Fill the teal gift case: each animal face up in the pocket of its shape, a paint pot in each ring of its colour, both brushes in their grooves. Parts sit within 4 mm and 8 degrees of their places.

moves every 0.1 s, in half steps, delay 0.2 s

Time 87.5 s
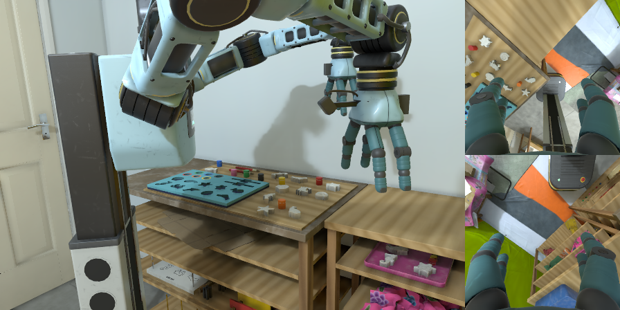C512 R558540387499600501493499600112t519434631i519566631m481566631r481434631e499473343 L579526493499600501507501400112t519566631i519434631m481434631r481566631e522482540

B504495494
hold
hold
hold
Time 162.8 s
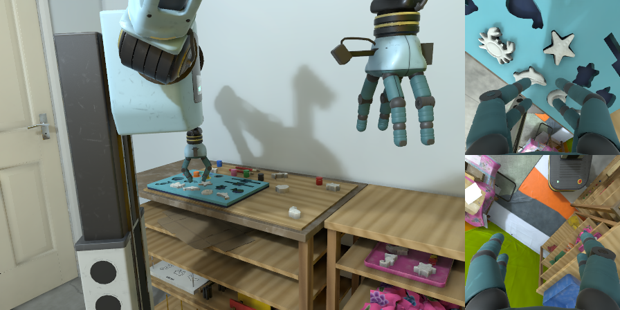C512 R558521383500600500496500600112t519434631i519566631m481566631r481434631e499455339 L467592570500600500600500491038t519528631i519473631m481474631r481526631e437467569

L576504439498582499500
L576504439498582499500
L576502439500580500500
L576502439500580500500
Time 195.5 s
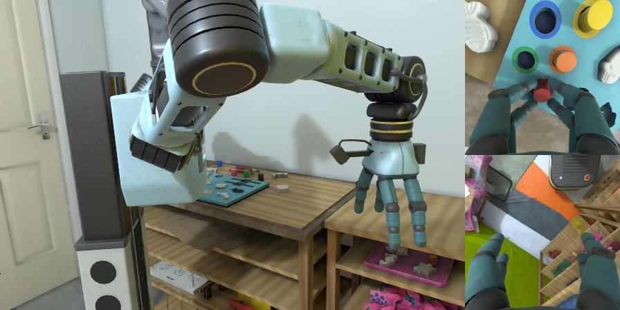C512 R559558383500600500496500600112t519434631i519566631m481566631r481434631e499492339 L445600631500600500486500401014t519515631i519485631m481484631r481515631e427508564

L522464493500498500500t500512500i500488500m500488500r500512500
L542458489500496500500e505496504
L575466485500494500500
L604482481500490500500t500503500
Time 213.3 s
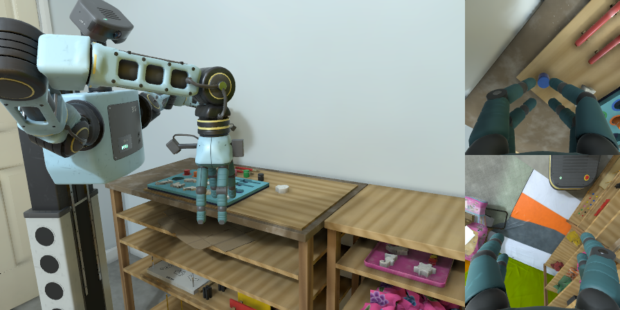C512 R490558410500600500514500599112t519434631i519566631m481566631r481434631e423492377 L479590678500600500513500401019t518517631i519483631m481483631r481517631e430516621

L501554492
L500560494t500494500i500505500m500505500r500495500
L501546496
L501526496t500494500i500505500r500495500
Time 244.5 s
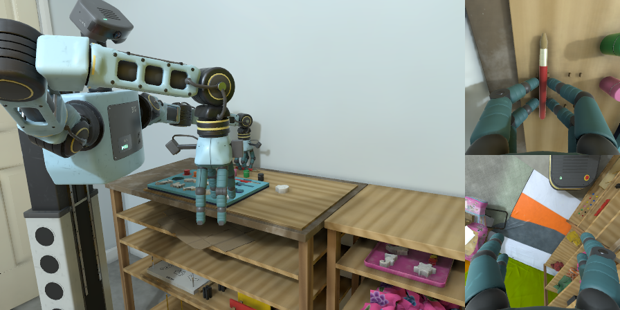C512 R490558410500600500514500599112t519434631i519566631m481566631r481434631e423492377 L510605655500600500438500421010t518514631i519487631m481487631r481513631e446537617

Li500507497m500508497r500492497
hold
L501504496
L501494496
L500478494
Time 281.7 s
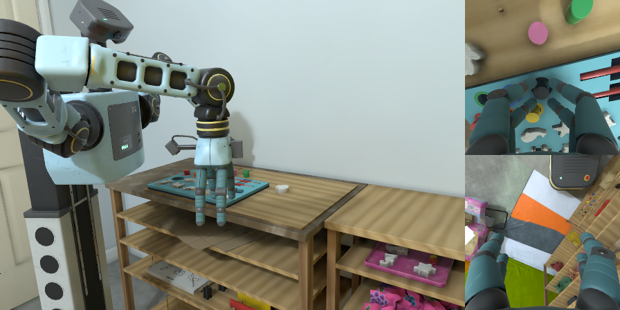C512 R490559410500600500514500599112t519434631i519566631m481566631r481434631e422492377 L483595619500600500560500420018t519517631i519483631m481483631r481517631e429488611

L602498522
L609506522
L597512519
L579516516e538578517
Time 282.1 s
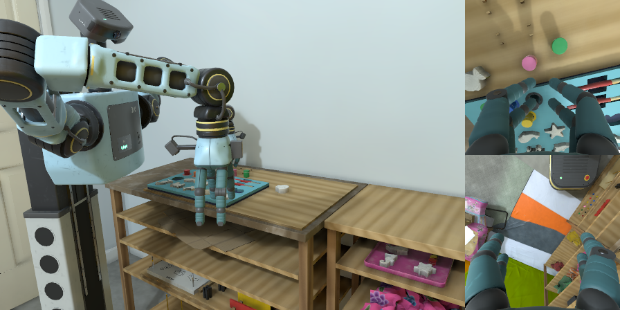C512 R490559410500600500514500599112t519434631i519566631m481566631r481434631e422492377 L500593623499600500560500420019t519517631i519482631m481482631r481517631e436498615

L551514511
L528512505
hold
hold
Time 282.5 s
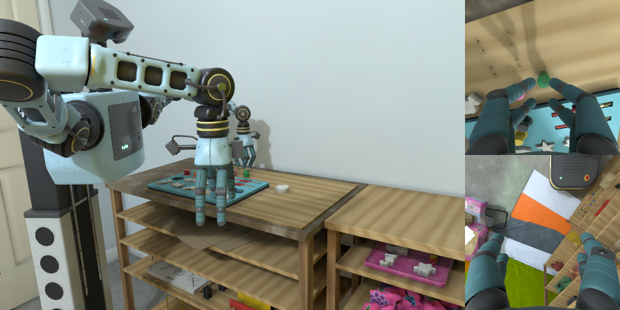C512 R490559410500600500514500599112t519434631i519566631m481566631r481434631e422492377 L510594626499600500560500420019t519517631i519482631m481482631r481517631e442509617

L505502498500500500500
hold
hold
L508514496
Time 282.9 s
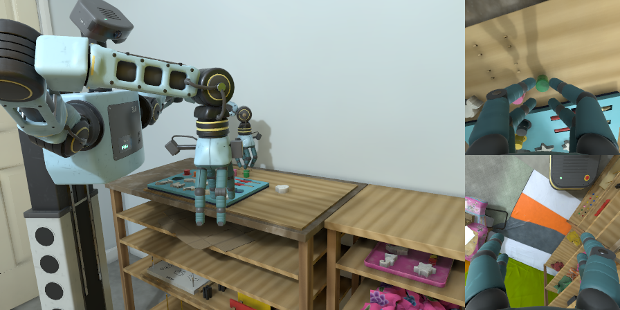C512 R490559410500600500514500599112t519434631i519566631m481566631r481434631e422492377 L510595626500600500560500420019t519517631i519482631m481482631r481517631e442510617

L508526496
L505536498
L505540498t500495500i500505500m500505500r500495500
L505530498
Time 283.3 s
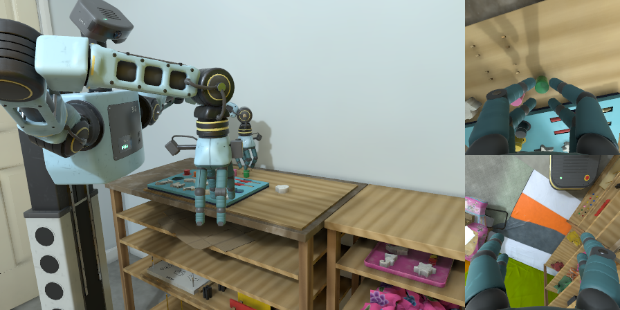C512 R490559410500600500514500599112t519434631i519566631m481566631r481434631e422492377 L511598626500600500560500420019t519517631i519482631m481482631r481517631e443512618

L505520498t500494500i500505500m500505500r500495500
Lt500494500i500505500m500505500r500494500
Lt500494500i500505500m500505500r500495500
Lt500494500i500505500m500505500r500495500
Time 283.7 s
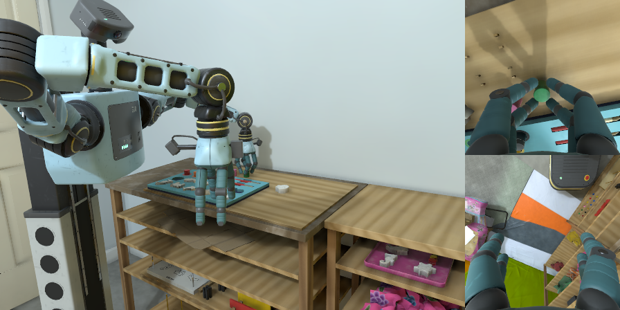C512 R490559410500600500514500599112t519434631i519566631m481566631r481434631e422492377 L511602626500600500560500420007t519511631i519487631m481487631r481512631e443515618

Lt500495500i500505500m500506500r500494500
Li500505500m500506500
Lt500496498i500506498m500505498r500495498
L505492498t500493496i500511495m500510495r500490495
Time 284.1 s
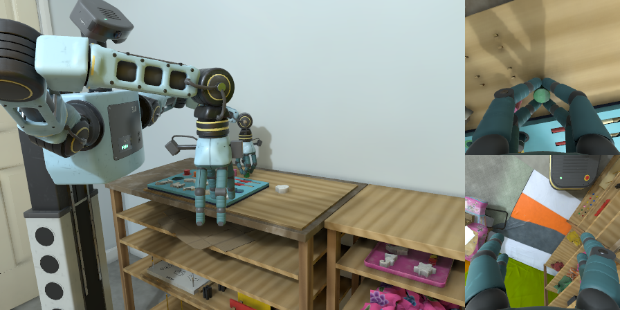C512 R490559410500600500514500599112t519434631i519566631m481566631r481434631e422492377 L511602626500600500560500420000t519506632i519491632m481492632r481507632e443515618

L503476499500502500500t500492496i500512494m500512494r500488494
L494452500500506500500t500490496i500515493m500514493r500486493
L476438502502512501500
L442448508502526501500
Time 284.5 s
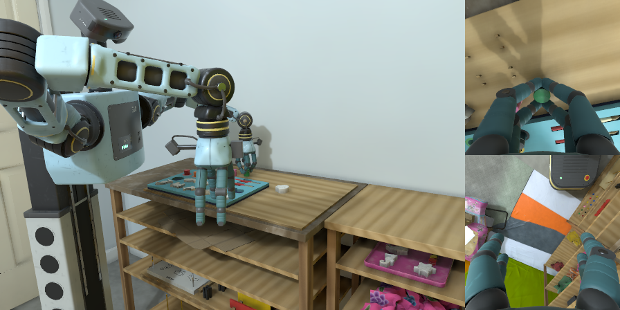C512 R490559410500600500514500599112t519434631i519566631m481566631r481434631e422492377 L510598626500600500559500419000t519505631i519493631m481494631r481505631e442512618

L408468517499540502500
L378488524499550502500t500492496m500513494r500487494
L364496527499556502500i500514494
L357500527499560502500
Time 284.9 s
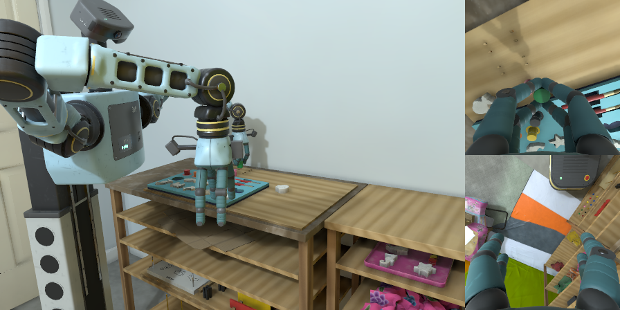C512 R490559410500600500514500599112t519434631i519566631m481566631r481434631e422492377 L499591628500600500544500410000t519504631i519493631m481494631r481505631e432496615

L358502525499560502500
L368508522499556502500r500488494
L386512518501550503500
L420524513501536503500
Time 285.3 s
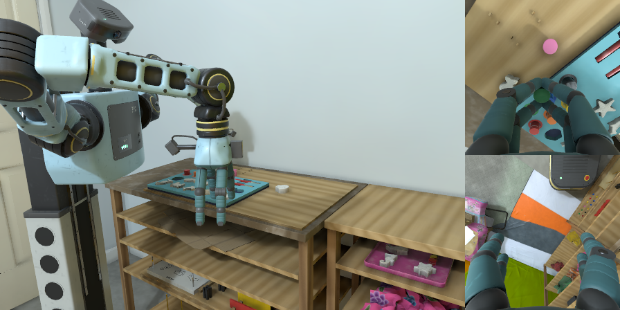C512 R490559410500600500514500599112t519434631i519566631m481566631r481434631e422492377 L473590634501600500508500400000t519504631i519493632m481494631r481505631e416487610

L451532507501522503500
L478530501
L496520499499504502500
L501510496499502502500
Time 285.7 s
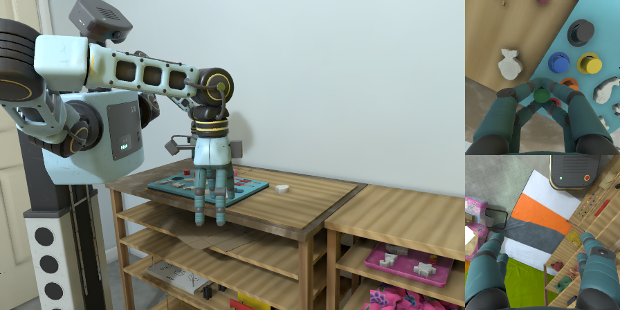C512 R490559410500600500514500599112t519434631i519566631m481566631r481434631e423492377 L458595636501600500487501401000t519504631i519493632m481494631r481505631e410487609

hold
hold
hold
hold
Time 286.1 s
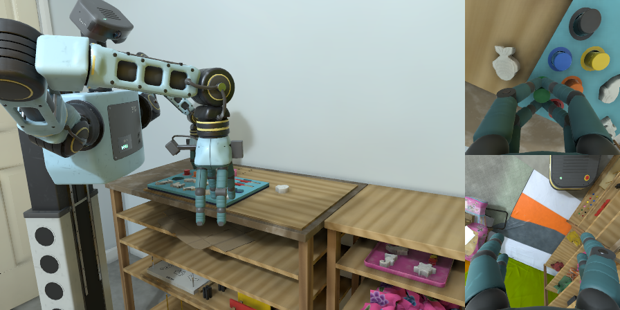C512 R490559410500600500514500599112t519434631i519566631m481566631r481434631e422492377 L458596636500600500486500401000t519504631i519493632m481494631r481505631e411487609

L501504498
L501508498
L501514498
L501518496
L503518497
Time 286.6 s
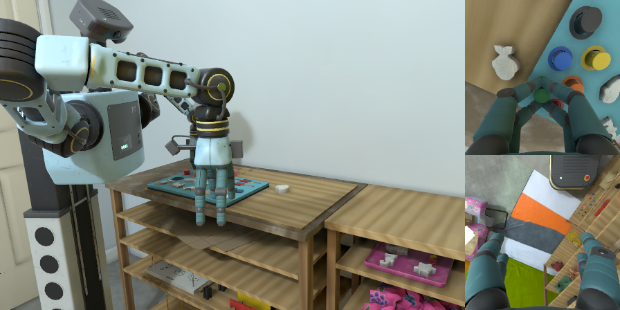C512 R490559410500600500514500599112t519434631i519566631m481566631r481434631e423492377 L458597636500600500486500401000t519504631i519493632m481494631r481505631e411488610

L503514497i500513493m500512494
L501508496t500497497i500508495m500507496r500493496
L501504496t500505499i500499498m500498499r500503499
Lt500510500i500492500m500492500r500510500
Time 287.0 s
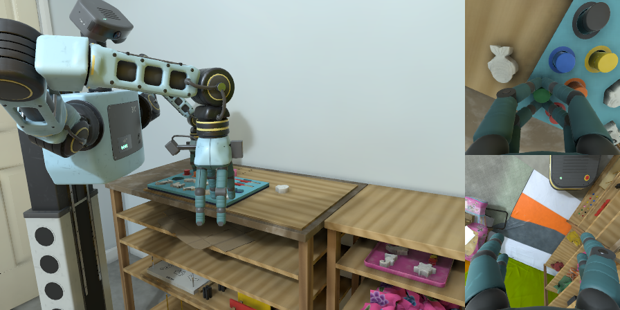C512 R490559410500600500514500599112t519434631i519566631m481566631r481434631e422492377 L458600636500600500486500401000t519505631i519493631m481494631r481505631e412489611

Lt500510500i500491500m500491500
Lt500507501i500492501
hold
Li500499500
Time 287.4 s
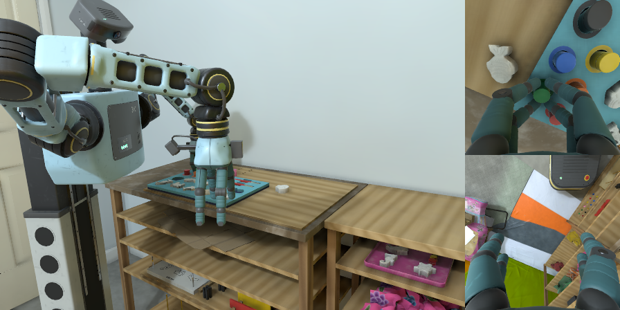C512 R490559410500600500514500599112t519434631i519566631m481566631r481434631e422492377 L458600636500600500486500401011t519514631i519487631m481487631r481513631e412489611

Lr500501500
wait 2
L501492496
L503482497500498500500t500506500i500494500m500494500r500506500
L504466499500488500500t500512500i500487500m500488500r500513500
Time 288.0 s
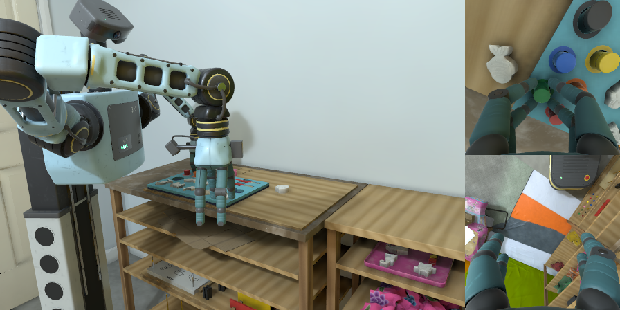C512 R490559410500600500514500599112t519434631i519566631m481566631r481434631e422492377 L458600636500600500486500401015t519516631i519485631m481484631r481515631e412489610

L506458502500476500500i500488500r500512500
L507468504500456500500
L510484508500440500500
L513496511502426501500
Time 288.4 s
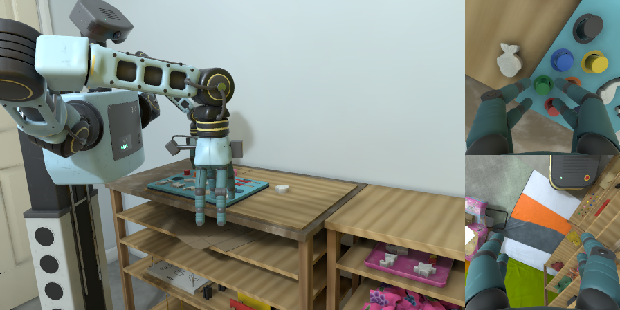C512 R490559410500600500514500599112t519434631i519566631m481566631r481434631e422492377 L458593637500600500500500400037t519527631i519473631m481474631r481527631e411485608

L513500511499420502500
L513500511500418500500
L513500511500418500500
L513500511500420500500
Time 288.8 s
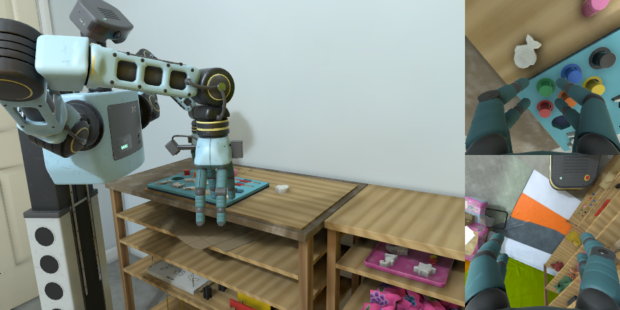C512 R490559410500600500514500599112t519434631i519566631m481566631r481434631e423492377 L460593640500600500553500415039t519528631i519472631m481472631r481528631e415484608

L513502511500420500500
L513502511502418501500
L513502513502418501500
L513500511500418500500
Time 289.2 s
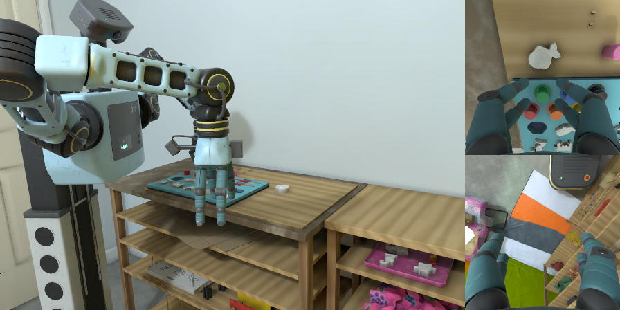C512 R490559410500600500514500599112t519434631i519566631m481566631r481434631e422492377 L462593642500600500585500447039t519528631i519472631m481472631r481528631e421483607

L513500513500418500500
L513500511500418500500
L513500513502418501500
L513502511502418501500
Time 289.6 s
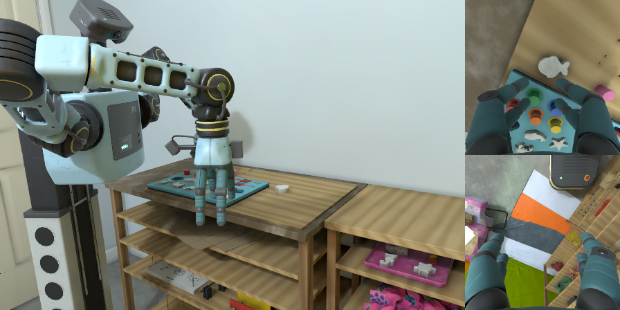C512 R490559410500600500514500599112t519434631i519566631m481566631r481434631e422492377 L464593645500600499600500504039t519528631i519472631m481472631r481528631e426482607

L513502511500418500500
L513500511500418500500
L513500513500420500500
L513504513500420500500
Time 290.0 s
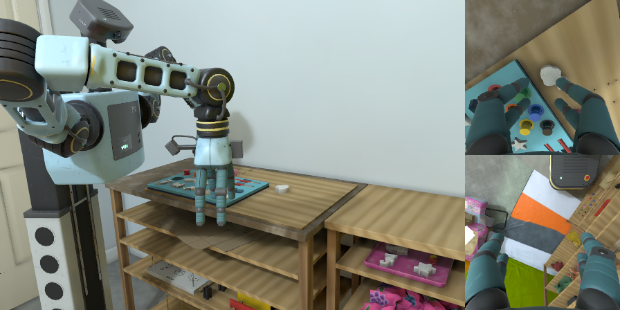C512 R490559410500600500514500599112t519434631i519566631m481566631r481434631e422492377 L466593648500600499584501554039t519528631i519472631m481472631r481528631e432482606

L513508511500420500500
L511514510500428500500
L508518507502440501500e526522509
L507516504502460501500e518520508
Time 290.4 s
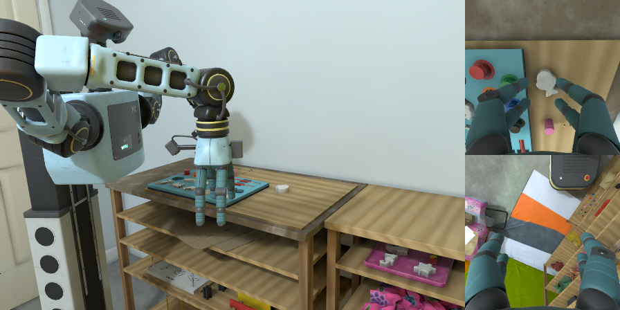C512 R490559410500600500514500599112t519434631i519566631m481566631r481434631e422492377 L468594650500600499553501585039t519528631i519472631m481472631r481528631e438483606

L504512501500476500500e509518510
Le498516512
hold
hold
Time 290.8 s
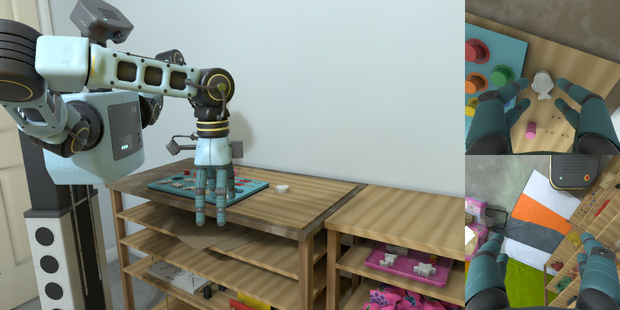C512 R490559410500600500514500599112t519434631i519566631m481566631r481434631e422493377 L469596651500600499536501593039t519528631i519472631m481472631r481528631e441485606

hold
L503512497502500501500
L501522496502498501500
L501532496
L503534497
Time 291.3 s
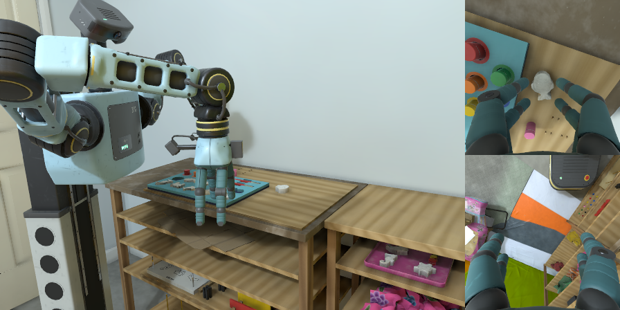C512 R490559410500600500514500599112t519434631i519566631m481566631r481434631e422493377 L469598651500600500535501594039t519528631i519472631m481472631r481528631e442486606

L503528499
L501520496t500493500i500506500m500506500r500494500
L501512496t500498500i500502500m500502500r500498500
Lt500494498i500508498m500508498r500492498
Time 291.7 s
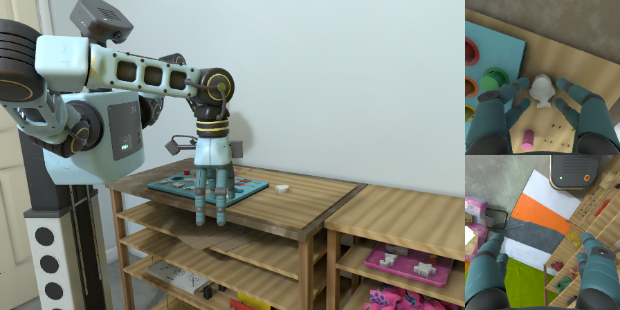C512 R490559410500600500514500599112t519434631i519566631m481566631r481434631e422493377 L469603651500600499535501594038t519527631i519473631m481473631r481528631e443489608

Lt500494500i500505500m500505500r500495500
Lt500495500
Lt500497501i500503501m500503501r500497501
Lt500502500i500504500m500498500r500496500
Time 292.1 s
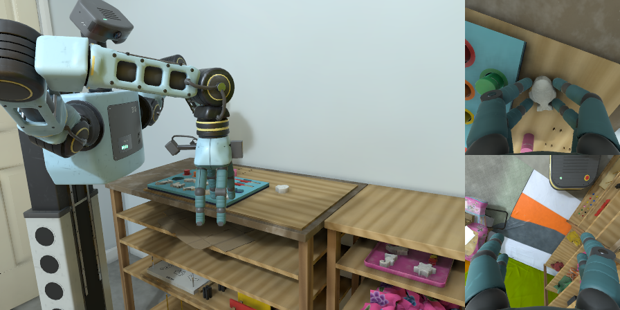C512 R490559410500600500514500599112t519434631i519566631m481566631r481434631e422493377 L469604651500600500535500594026t519520631i519479630m481479630r481522630e443489608

Lt500498500i500501500m500501500r500498500
Lt500494498i500507498m500508498r500493498
L501490498t500489496i500513495m500515495r500487495
L501476496t500489496i500517494m500517494r500483494
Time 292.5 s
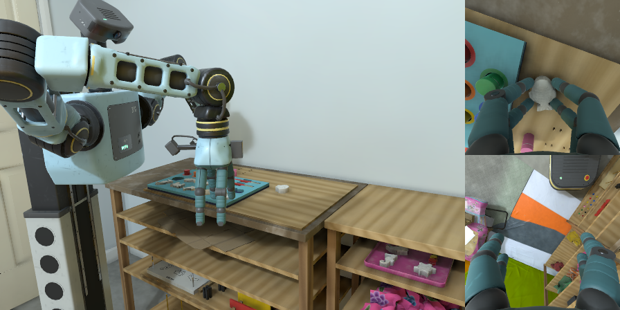C512 R490559410500600500514500599112t519434631i519566631m481566631r481434631e422493377 L469604651500600500535500594023t519519631i519480631m481479631r481520631e443489608

L504452493500506500500
L507436486500516500500r500486495
L512444470500534500500
L515466456500552500500
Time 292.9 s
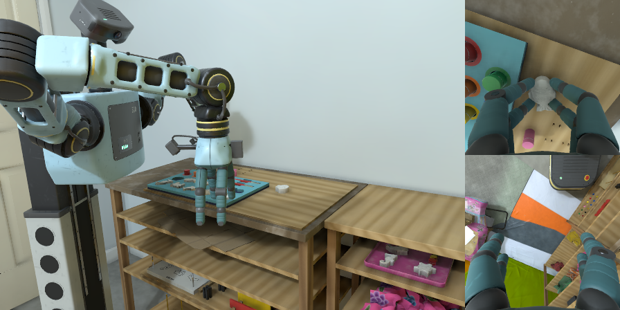C512 R490559410500600500514500599112t519434631i519566631m481566631r481434631e422493377 L469596650500600500539500592020t519518630i519481631m481481631r481518630e441484605

L521488446500568500500
L525498441500578500500
L524502436500582500500
L525500434500582500500
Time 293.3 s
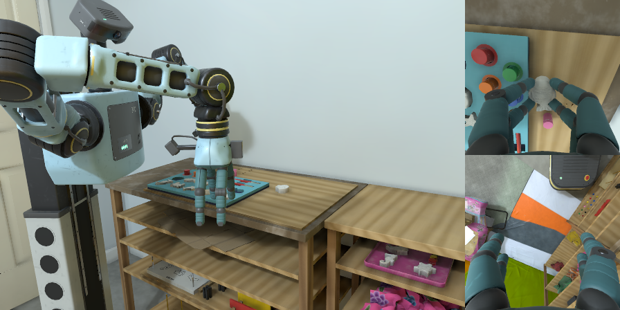C512 R490559410500600500514500599112t519434631i519566631m481566631r481434631e422492377 L472592642500600500571500570020t519518630i519481631m481481631r481518630e438479602

L525500434500582500500
L525500434499582502500
L525502434498582499500
L526502437498580499500
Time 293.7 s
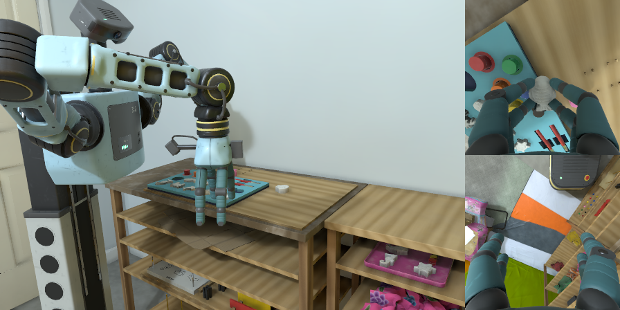C512 R490559410500600500514500599112t519434631i519566631m481566631r481434631e422492377 L476592630500600500597500524020t519518630i519481631m481481631r481518630e437478601

L524502436498580499500
L525500434500580500500
L525500434500582500500
L525500434500582500500e497508509
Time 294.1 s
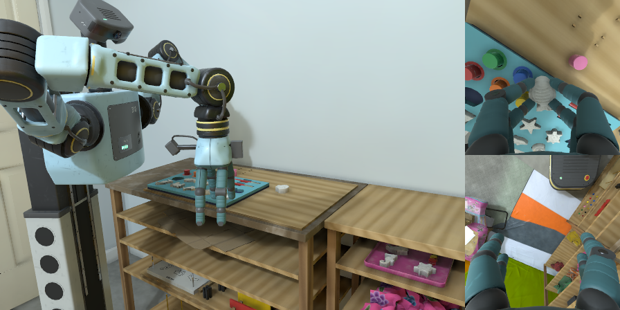C512 R490559410500600500514500599112t519434631i519566631m481566631r481434631e422492377 L481592619500600500596500473020t519518630i519481631m481481631r481518630e436477601

L524502436500582500500e498510512
L524502436500580500500e498512512
L525502434498580499500e497516516
L525502434498580499500e499518516
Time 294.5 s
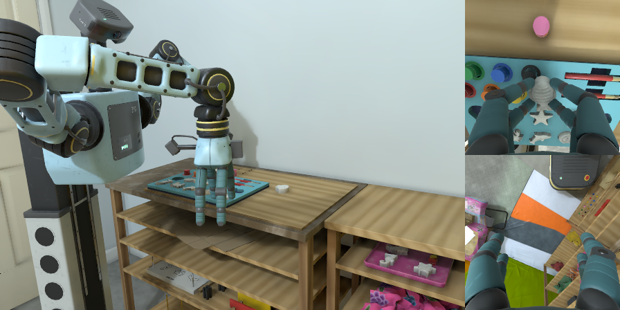C512 R490559410500600500514500599112t519434631i519566631m481566631r481434631e422492377 L484592609500600501574501432020t519518630i519481631m481481631r481518630e438478601

L524502436498582499500e500520517
L526502437500582500500
L525502434500582500500
L525502434500580500500
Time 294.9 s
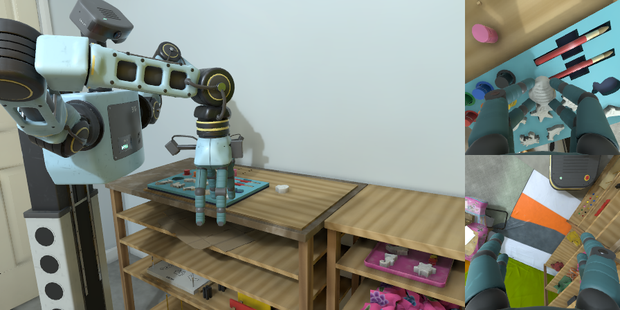C512 R490559410500600500514500599112t519434631i519566631m481566631r481434631e422492377 L489592596500600500523501403020t519518630i519481631m481481631r481518630e440481603

L525502434498580499500
L524502436498580499500
L525502434500582500500e518524510
L525502434500582500500e523522506
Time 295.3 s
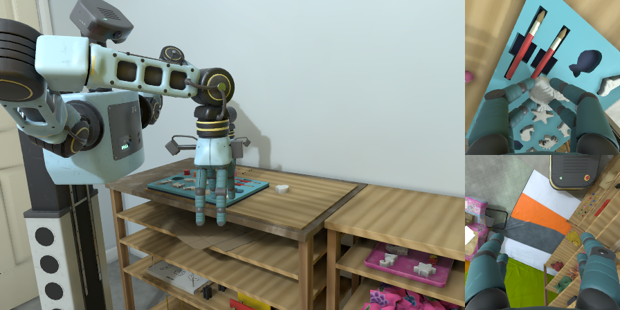C512 R490559410500600500514500599112t519434631i519566631m481566631r481434631e422492377 L493592585500600500472500404020t519518630i519481631m481481631r481518630e443485606

L526502435500582500500e524522504
L526504437498580499500e524522504
L525508441498574499500
L520514448499564502500
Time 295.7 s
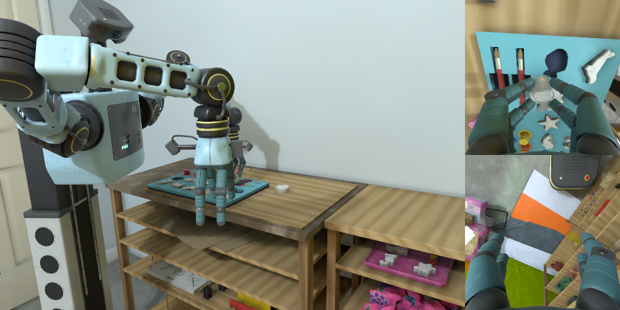C512 R490559410500600500514500599112t519434631i519566631m481566631r481434631e422492377 L498592573500600501427501432020t519518630i519481631m481481631r481518630e451489605

L517524463500544500500
L512532479500526500500
L506528489498512499500
L504522495
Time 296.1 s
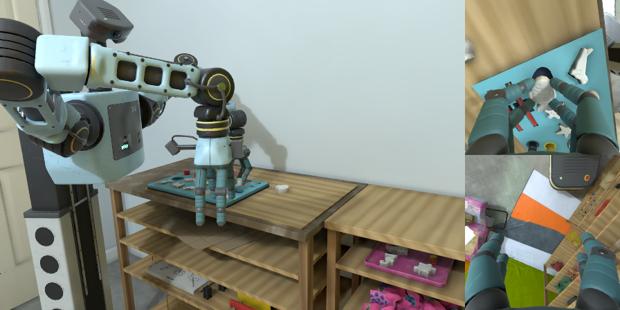C512 R490559410500600500514500599112t519434631i519566631m481566631r481434631e422492377 L500595566500600501409500458020t519518630i519481631m481481631r481518630e458492603

L503512497
hold
hold
hold
